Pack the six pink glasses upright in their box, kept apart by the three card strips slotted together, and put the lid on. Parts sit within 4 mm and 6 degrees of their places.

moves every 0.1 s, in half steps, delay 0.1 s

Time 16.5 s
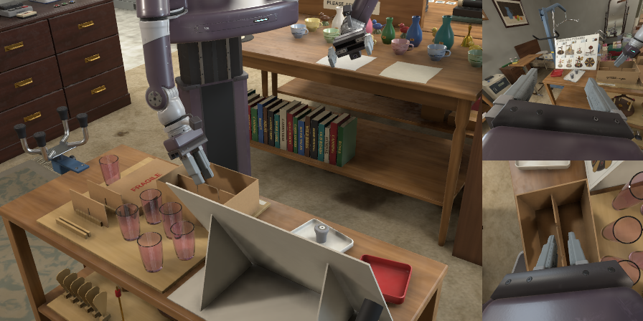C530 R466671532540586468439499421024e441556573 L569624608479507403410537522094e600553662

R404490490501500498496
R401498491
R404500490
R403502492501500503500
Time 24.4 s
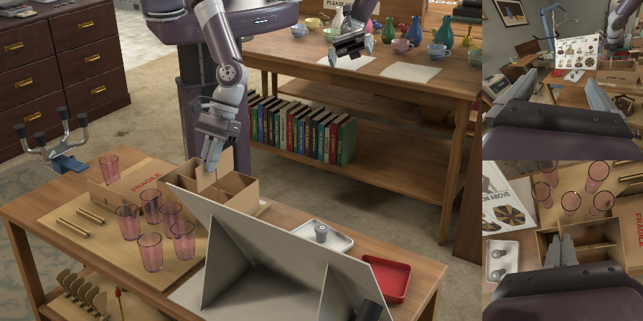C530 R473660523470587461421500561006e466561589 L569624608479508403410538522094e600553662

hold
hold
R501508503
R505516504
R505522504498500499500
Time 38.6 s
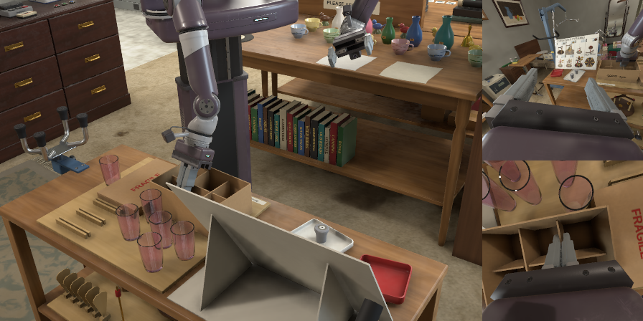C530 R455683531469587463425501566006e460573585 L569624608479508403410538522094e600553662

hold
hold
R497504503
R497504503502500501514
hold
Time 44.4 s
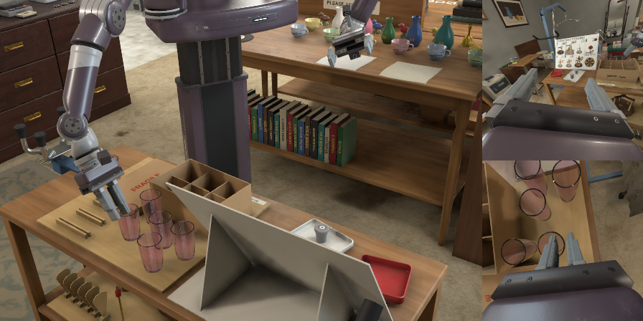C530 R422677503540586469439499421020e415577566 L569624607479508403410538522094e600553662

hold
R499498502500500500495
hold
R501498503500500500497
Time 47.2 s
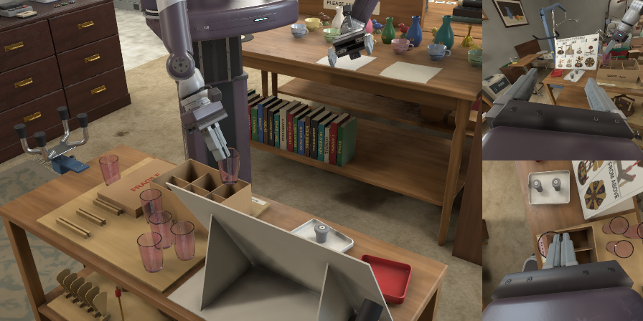C530 R483652522538586466435499424005e453544578 L569624607479508403410538522094e600553662

hold
R499498502
hold
R497498503
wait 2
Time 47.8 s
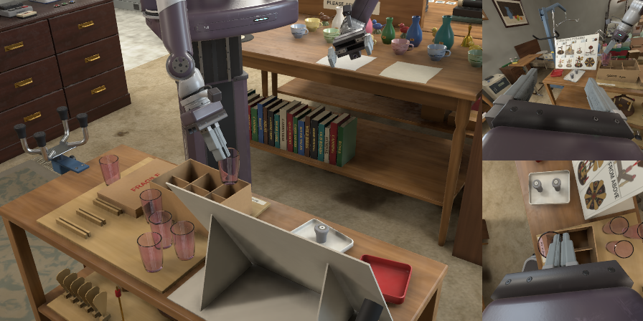C530 R483652522538586466435499424005e453544578 L569624607479508403410538522094e600553662

hold
R497514501499500497500
R498534499500502496500
R498556499
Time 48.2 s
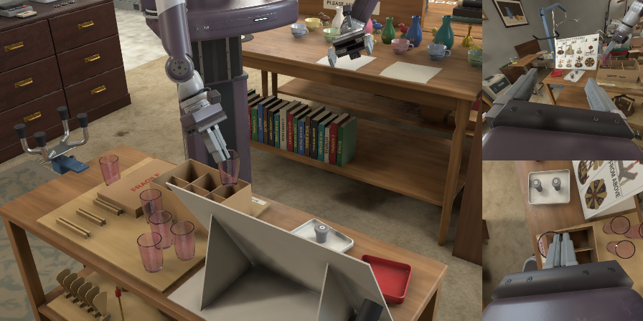C530 R483655522540585466434501425005e452548577 L569624608479508402410538522094e600553662

R496572498501500498500
R497576501
R497568501
R498548504
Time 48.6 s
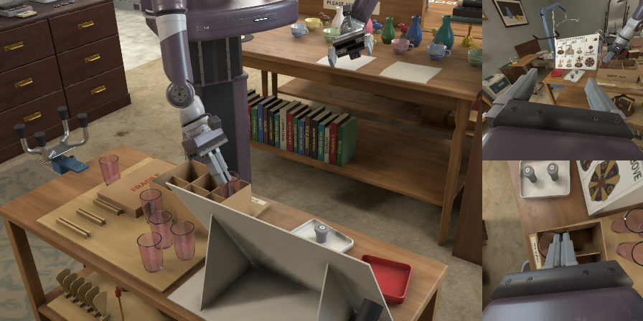C530 R483671521540585467434502425005e452563575 L569624607479508403410538522094e600553662

R498528504
R498512504
hold
R497498501
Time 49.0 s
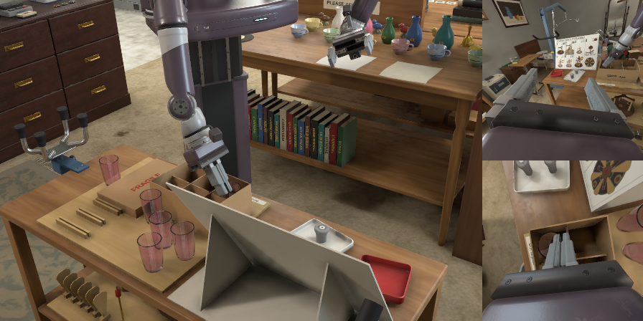C530 R483676522540585466434501425005e452567575 L569624608479508402410538522094e600553662

hold
hold
hold
R499498502500500500510
R499498502500500500508
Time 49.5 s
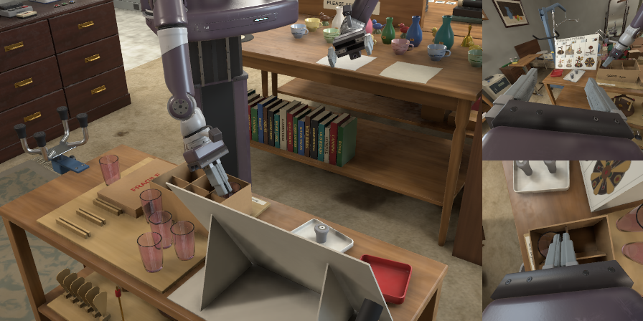C530 R483676521540585466434501425010e452567575 L569624607479508403410538522094e600553662

hold
hold
R497490501
R497474501
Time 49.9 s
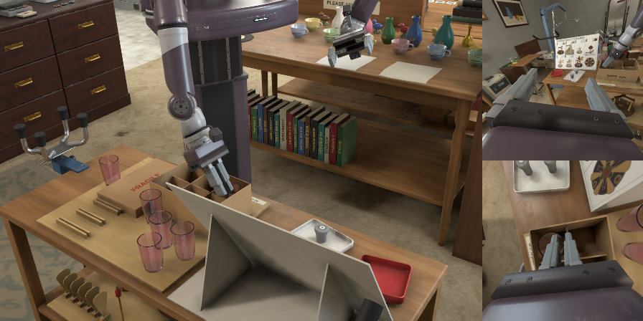C530 R483675522540585466434501425013e452566575 L569624607479508403410538522094e600554662

R486466483
R467466455500498500500
R453474433500496500500
R443484420499494502500
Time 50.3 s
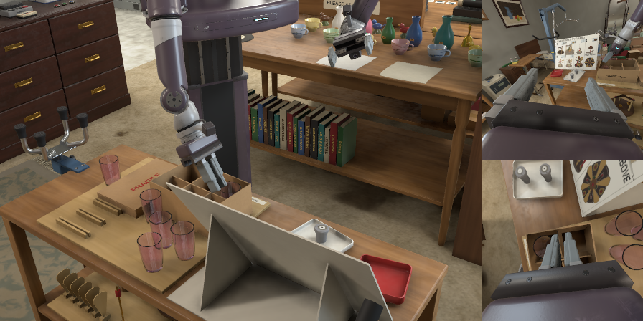C530 R477668513541585467435501424013e448561569 L569624608479508402410537522094e600554662

R440494419501494503500
R442498422501496503500
R453498438499496502507
R467498457
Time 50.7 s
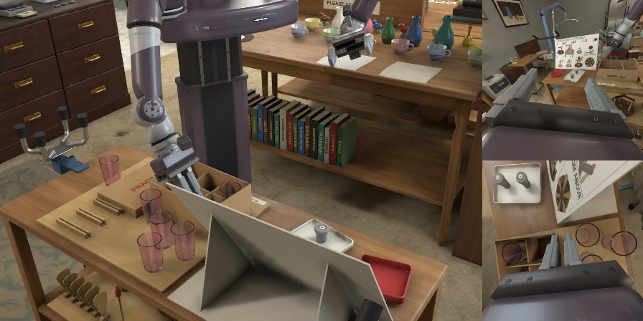C530 R465668496540586470439501421018e441566560 L569624607479508403410538522094e600553662

R481498474
R493498490
hold
hold
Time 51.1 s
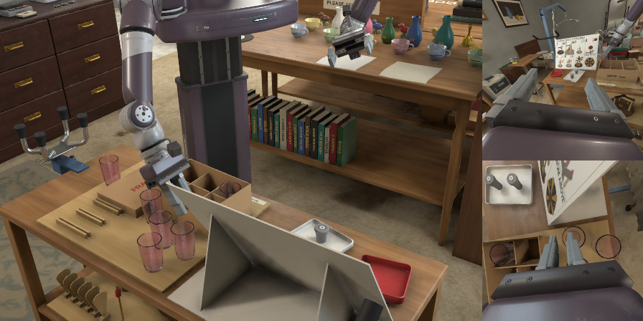C530 R463668493540586469439500421020e439569559 L569624607479508403410538522094e600553662

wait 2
R502506501
R505516498
R508526497498500499500
R507532499
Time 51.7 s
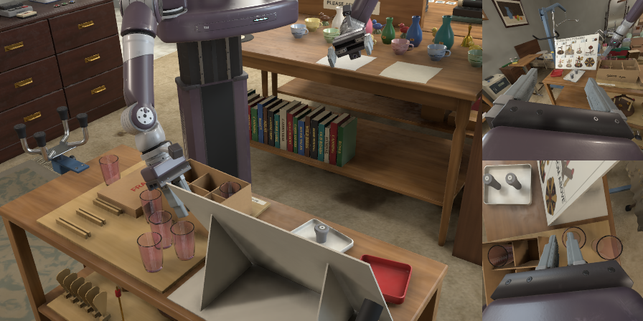C530 R464671493540586469439500421020e440573559 L569624607479508403410538522094e600553662

R503528499
R500520500
R499508502
hold
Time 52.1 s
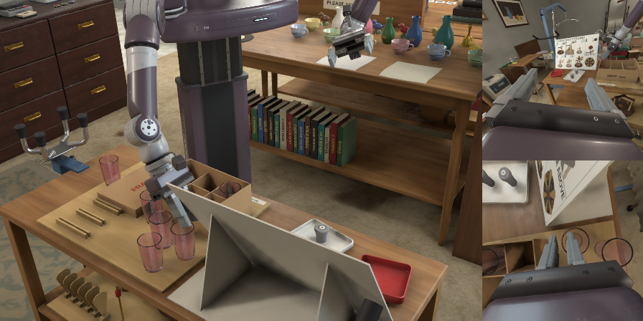C530 R465676492541586469439500421020e440578560 L569624607479508403410538522094e600553662

hold
R499498502500500500492
hold
R499500502500500500495
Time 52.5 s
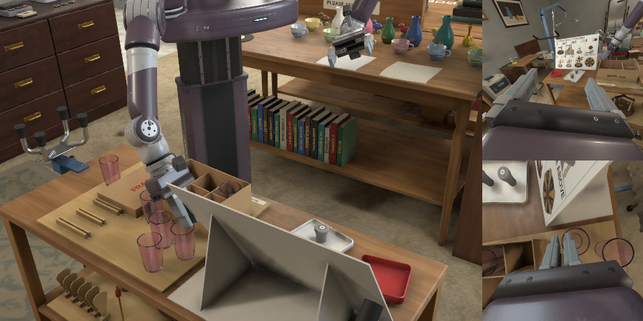C530 R465676492540586468439500421012e440578560 L569624607479508403410538522094e600553662

hold
R498498504500500500497
hold
R499492502
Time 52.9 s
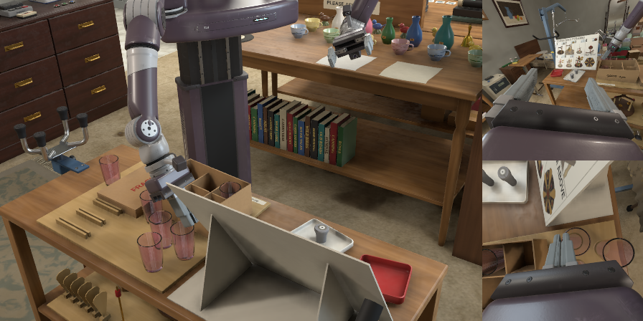C530 R465676492541586468439500421004e440578560 L569624607479508403410538522094e600554662

R499478502
R498456504
R499434508
R500420520500500500500
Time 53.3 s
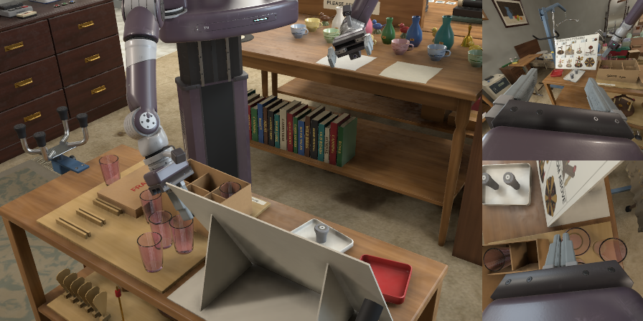C530 R465668493540586468438499421004e440569560 L569624607479508403410538522094e600554662

R500414535
R501422553500502500500
R502440571
R502462586502502501500
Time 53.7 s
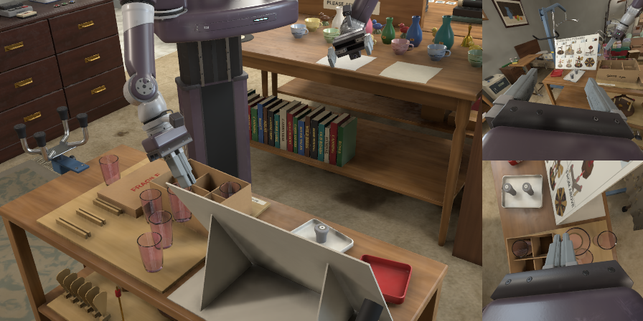C530 R465652503540586467437499422004e441548565 L569624607479508403410538522094e600554662

R502482595503504499500
R503498593
R502506586501502498500
R500508570500502500500
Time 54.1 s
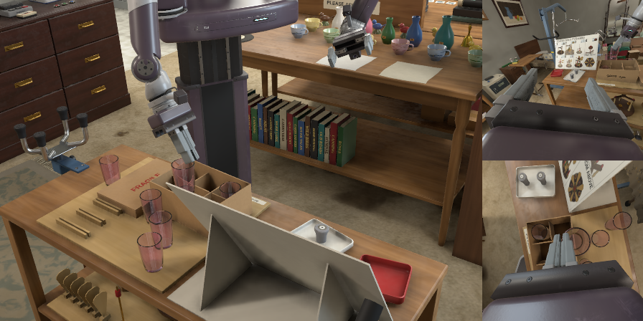C530 R466651522539585466435499424004e441541576 L569624607479508403410538522094e600554662

R501506548502502501500
R501504527
R500502511
hold
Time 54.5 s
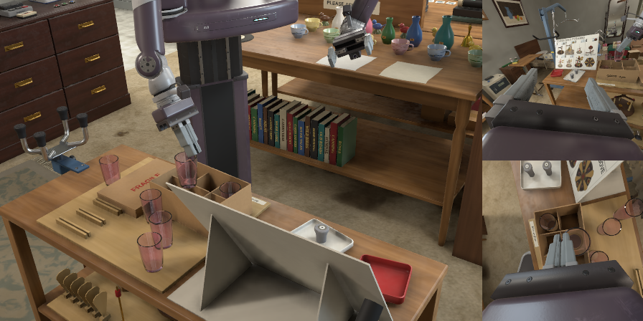C530 R466652529538586466434500425004e442541580 L569624607479508403410538522094e600553662

hold
hold
R497512501498500499500
R497530501
R498554499499502497500
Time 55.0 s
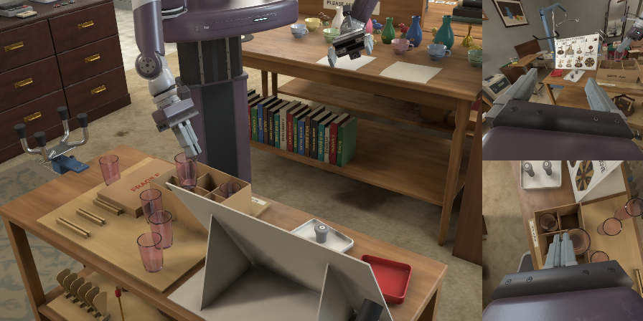C530 R466654529539586466435500424004e442544579 L569624608479508402410538522094e600553662

R498570499
R497574501
R497566501
R498548504
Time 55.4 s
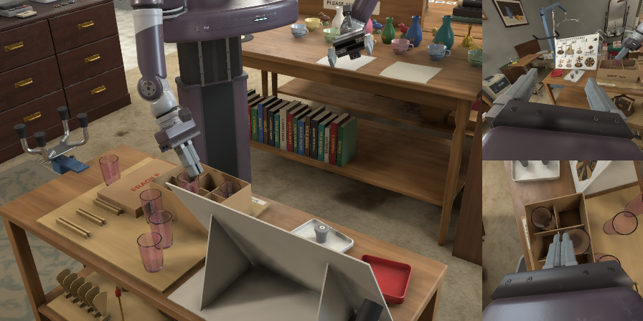C530 R466670528540585466434501425004e441559577 L569624607479508403410538522094e600553662

R499528502
R499510502
hold
hold
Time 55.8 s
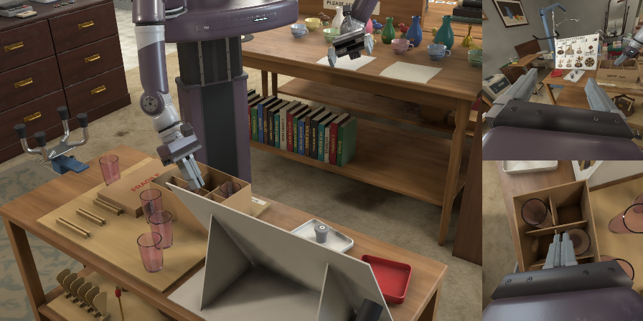C530 R466675529539585465434500425004e442563577 L569624607479508403410538522094e600553662

hold
R497500501500500500510
R497500501500500500509
R499496502
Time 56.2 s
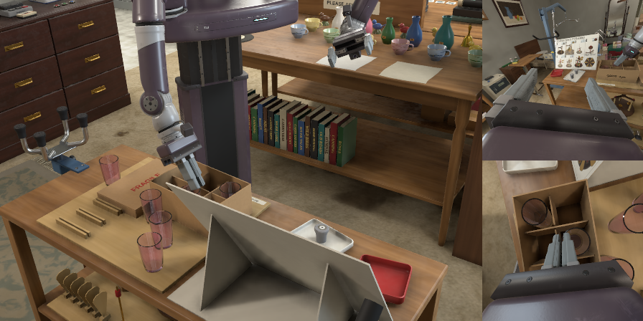C530 R466676528539585466434500425014e442563577 L569624607479508403410538522094e600553662

R499484502
R497474497
R489466475500502500500
R480466452500506500500
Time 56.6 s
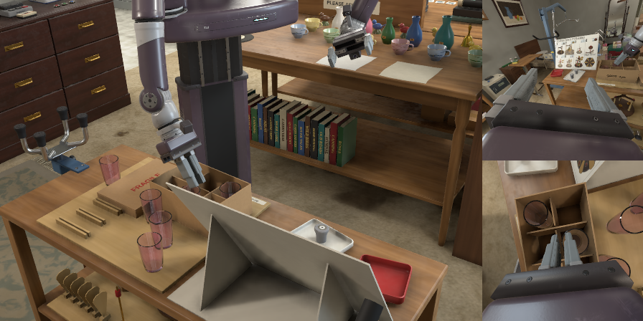C530 R466672527539585465434500425013e441559576 L569624608479508403410538522094e600554662

R472476431502508501500
R466488419502510501500
R462494413500512500500
R463496411499512502500
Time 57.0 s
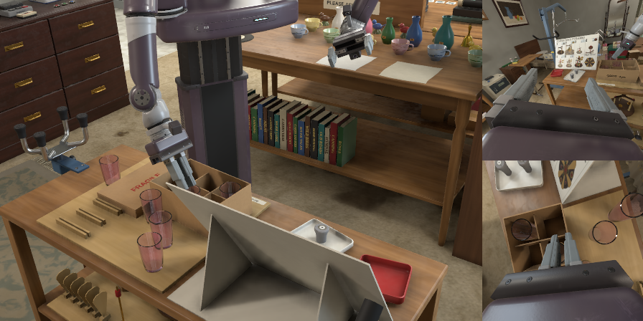C530 R459667511537586464429501430013e438559567 L569624607479508403410538522094e600553662

R464498414499512502500
R464498414499512502507
R467500420499510502500
R472502431498508499500
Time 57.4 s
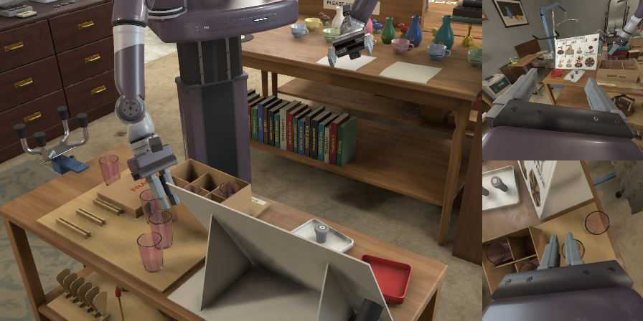C530 R452667492533586462423500436020e435566559 L569624607479508403410538522094e600553662

R479500449498506499500
R485498469497506501500
R493498486
hold
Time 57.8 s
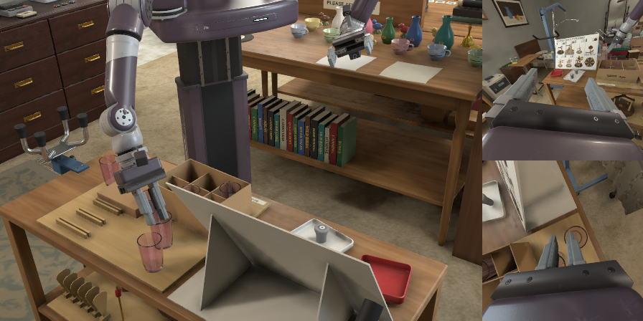C530 R448668483531586460421500439020e433572558 L569624607479508403410538522094e600553662

R502498501500500500500
hold
hold
R500506500
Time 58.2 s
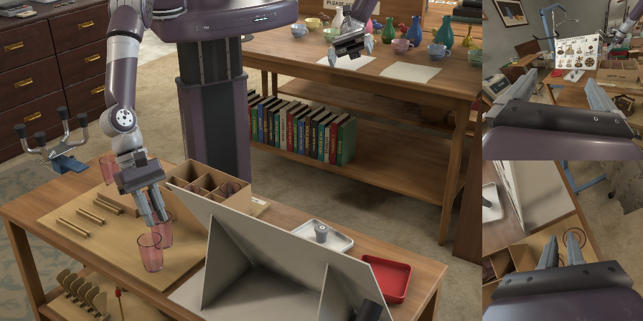C530 R448668482531586460420500439020e434572558 L569624607479508403410538522094e600553662

R501516498
R503528499
R503534499499500497500
R502528501
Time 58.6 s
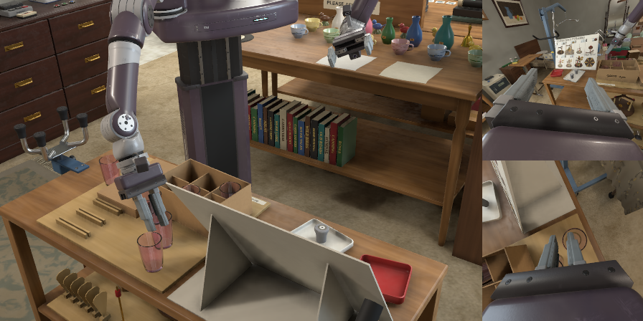C530 R449673482531586460421500439020e434580558 L569624607479508403410538522094e600553662

R499518502
R499508502
hold
hold
